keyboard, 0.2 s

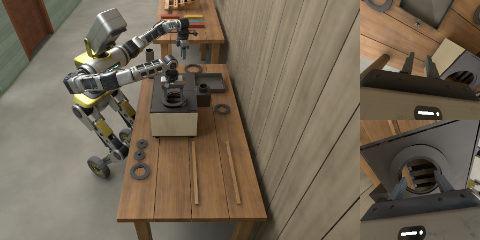R -37 834 1083, 6 100 1, -100 6 -1, 71. L 16 808 1480, 0 100 -1, 25 -1 -97, 30. Base. Camera 1065, 0 68 73, 100 1 0

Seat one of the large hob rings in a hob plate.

R> d1 f1 z4
